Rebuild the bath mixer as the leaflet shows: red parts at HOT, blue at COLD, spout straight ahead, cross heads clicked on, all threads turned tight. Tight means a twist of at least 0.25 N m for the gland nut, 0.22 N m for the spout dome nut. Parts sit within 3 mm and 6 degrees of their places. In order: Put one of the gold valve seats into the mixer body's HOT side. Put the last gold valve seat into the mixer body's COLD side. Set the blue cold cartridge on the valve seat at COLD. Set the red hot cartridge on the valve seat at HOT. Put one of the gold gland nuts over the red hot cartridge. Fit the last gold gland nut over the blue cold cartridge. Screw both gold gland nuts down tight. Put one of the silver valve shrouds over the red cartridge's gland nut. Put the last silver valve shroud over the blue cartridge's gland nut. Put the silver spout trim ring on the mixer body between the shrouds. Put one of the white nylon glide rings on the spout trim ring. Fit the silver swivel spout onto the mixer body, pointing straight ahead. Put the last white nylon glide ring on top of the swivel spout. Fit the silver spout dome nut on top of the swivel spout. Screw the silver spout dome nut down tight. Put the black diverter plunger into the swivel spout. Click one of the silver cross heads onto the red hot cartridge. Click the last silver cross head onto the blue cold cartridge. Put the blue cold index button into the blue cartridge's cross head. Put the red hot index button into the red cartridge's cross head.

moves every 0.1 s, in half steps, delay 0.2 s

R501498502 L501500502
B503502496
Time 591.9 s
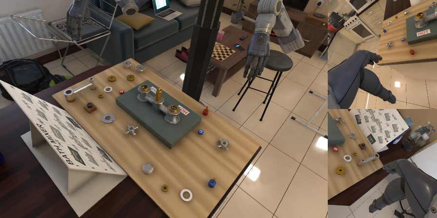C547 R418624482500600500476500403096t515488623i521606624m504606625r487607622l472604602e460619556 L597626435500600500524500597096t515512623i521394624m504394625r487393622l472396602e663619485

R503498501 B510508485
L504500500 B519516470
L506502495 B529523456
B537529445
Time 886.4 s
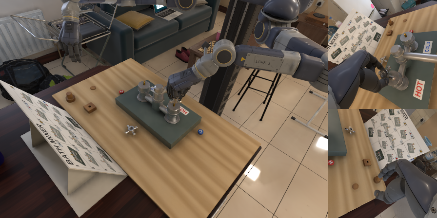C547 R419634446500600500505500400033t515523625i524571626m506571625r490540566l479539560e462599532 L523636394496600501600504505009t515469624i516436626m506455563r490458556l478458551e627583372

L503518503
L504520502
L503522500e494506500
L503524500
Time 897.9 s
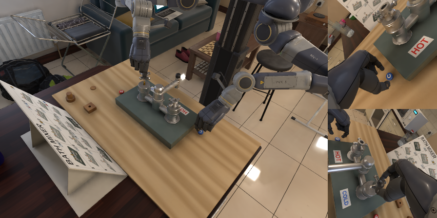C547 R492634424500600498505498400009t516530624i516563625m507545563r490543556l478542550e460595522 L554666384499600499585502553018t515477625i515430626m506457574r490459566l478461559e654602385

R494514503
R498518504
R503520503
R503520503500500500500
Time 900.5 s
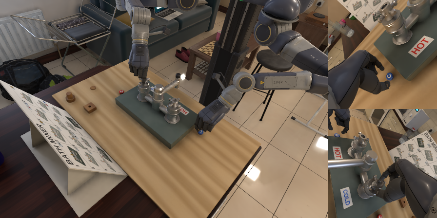C547 R491641424501600498504498400013t516527624i516566626m507545563r490543556l478542550e460600524 L554666384499600499584502553018t515477625i515430626m506457574r490459566l478461559e654602384

Rt499495500i499505500r500499504l500498504
Rm500500506r500497504l501498506
Rm500500506r500497504
R503494503r500499504l501500504 L500508503
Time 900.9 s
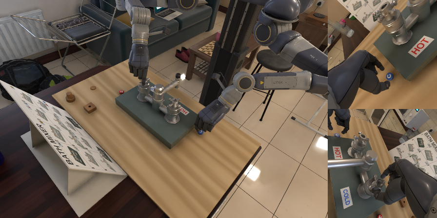C547 R491641424501600498504498400024t515520625i515574626m507544568r490542560l478540555e460599524 L554666384499600499585502553018t515477625i515430626m506457574r490459566l478461559e654602384

R503484503r500501503l500500502 L501524504
R501478501r500500502 L501530504
R501476501r500500502 L501526504
R501482501 L500518503
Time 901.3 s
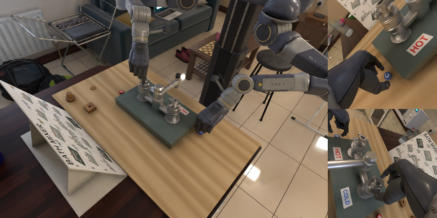C547 R491639424501600498504498400024t515520625i515574626m507543574r490541564l478539559e460599523 L554670384499600499585502553018t515477625i515430626m506457574r490459566l478461559e654604385

R501490501 L501508501499498501500
hold
L501498501500500500500
hold
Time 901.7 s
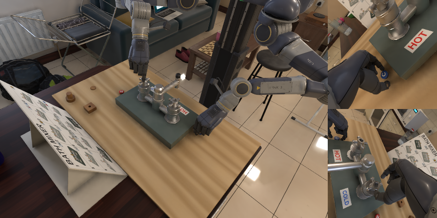C547 R491636424501600498504498400024t515520625i515574626m507543574r490540566l478539559e460597523 L554673384498600499584502554018t515477625i515430626m506457574r490459566l478461559e654608386

hold
Lt500493500i500506500
hold
Lt500493500i500507500
Lt500494500i500507500
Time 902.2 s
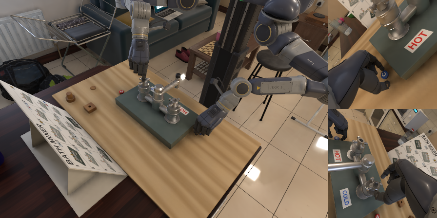C547 R491636424501600498504498400024t515520625i515574626m507543574r490540566l478539559e460597523 L554673384498600499584502554017t515476625i515431626m506457574r490459566l478461559e654608386

Lt501496499i501505499
Lt501492497i502509497m500500498r500500498l501500498
Lt501488496i502513495m500500497r500500497
Lm500500497l501500497
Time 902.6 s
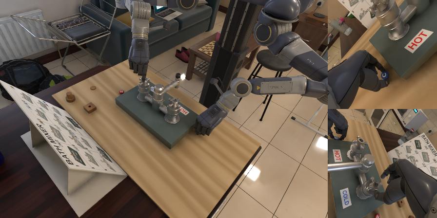C547 R491636424501600498504498400024t515520625i515574626m507543574r490540566l478539559e460597523 L554673384498600499584502554010t515471625i515436627m506457574r490459566l478461559e654608386

R495494507 L501488501t501487496m500500497r500500497
R485484513 L501468501m500500497r500500497l500500498
R466482528e504492531 L500440503m500500497l500500498
R439490546e510502559 L501412501m500500497r500500497l500500498
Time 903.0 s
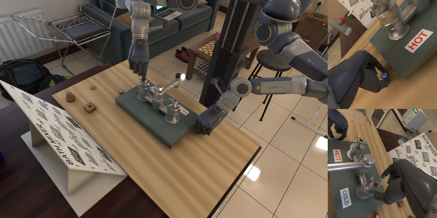C547 R490635424501600498504498400024t515520625i515574626m507543574r490540566l478539559e460597523 L554672384498600499584502554009t515471624i515437625m506457571r490459562l479461556e654607386

R417498561500500500500e516514572 L497394505
R406502569e522520575 L489386512m500500497r500499497l500499498
R404502570e523518565 L467394527
R403502568501500501500e523514555 L438416542m500500497l500499498e413444451
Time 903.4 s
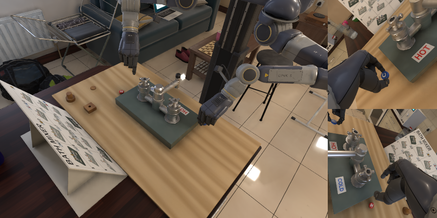C547 R478633433501600498504498400024t515520625i515574626m507543574r490540566l478539559e462598535 L554655384498600499584502554009t515470624i515437625m507456568r490460559l479461554e654595383

R403502568e520514544 L414442553t501488497r499499499e374456444
R403502568e518510535 L402458559e354466451
R409502566501498501500e514508525 L400466563m500499498r499499499l500499499e350472468
R419502562e509504516 L402468564e351474486
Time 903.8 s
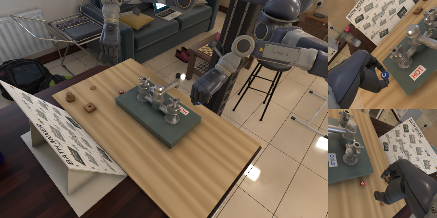C547 R457634448501600499504499400024t515520625i515574626m507543574r490540566l478539559e468602548 L541636393498600499584502554009t515470624i515437625m507456564r490459557l479459552e637582375

R435500550501500501500e505500509 L403468566e355476504
R454498536 L403466566e359480519
R473498521 L402468564e369480531
L402472564e379484542
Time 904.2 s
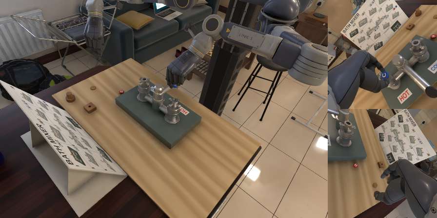C547 R438635461501600499504499400024t515520625i515574626m507543574r490540566l478539559e470603553 L519629407498600499584502554009t515470624i515437625m507455562r490458556l478458551e604576371

L413490556499502501500e397494544
R504498499 L434520546
L460540528
L485546511500500503500
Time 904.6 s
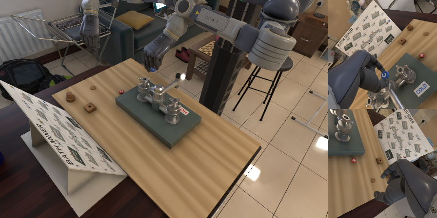C547 R435635464500600499504499400024t515520625i515574626m507543574r490540566l478539559e470603553 L497624421499600498584502554009t515470624i515437625m507455562r490458556l478458551e578572380

L501534501
L506516500
hold
L503498500
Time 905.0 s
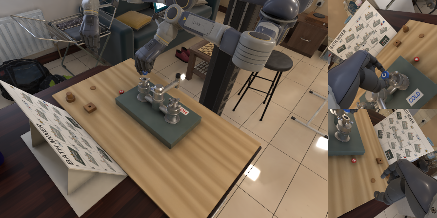C547 R435635464500600500504500400024t515520625i515574626m507543574r490540566l478539559e470603553 L492632424498600498584503554009t515470624i515437625m507455562r490458556l478458551e571577383

hold
hold
hold
R506498497 L506498497
